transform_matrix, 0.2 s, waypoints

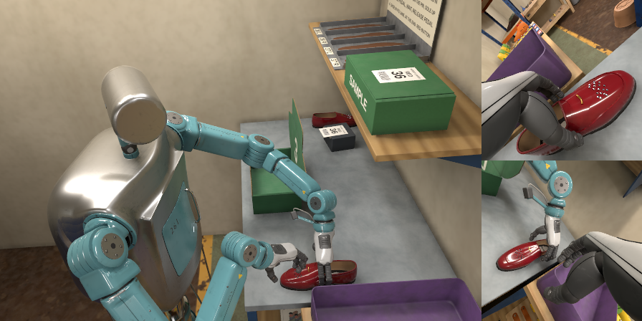R 420 -62 1043, 9 6 -99, 81 58 11, 52, tips 15 13 124, 21 80 125, 4 80 125. L 519 65 900, -1 4 -100, -19 98 4, 74, tips 15 -3 124, 21 -92 125, 4 -92 125. Base. Camera 476 -703 1901, -18 78 -60, 98 16 -8
right matrix: -0.579 0.810 0.093 0.420 0.815 0.577 0.056 -0.062 -0.008 0.108 -0.994 1.043; gripper: 0.052; thumb: 0.015 0.013 0.124; index: 0.021 0.080 0.125; middle: 0.004 0.080 0.125
left matrix: -0.982 -0.191 -0.006 0.519 -0.191 0.981 0.037 0.065 -0.001 0.038 -0.999 0.900; gripper: 0.074; thumb: 0.015 -0.003 0.124; index: 0.021 -0.092 0.125; middle: 0.004 -0.092 0.125
base: 0.000 0.000 0.000

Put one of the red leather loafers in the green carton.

right matrix: -0.580 0.810 0.093 0.420 0.815 0.577 0.057 -0.061 -0.008 0.109 -0.994 1.043; index: 0.021 0.079 0.124
left matrix: -0.982 -0.191 -0.007 0.519 -0.191 0.981 0.038 0.065 0.000 0.038 -0.999 0.879; gripper: 0.064; thumb: 0.015 -0.008 0.124; index: 0.021 -0.087 0.125; middle: 0.004 -0.087 0.125
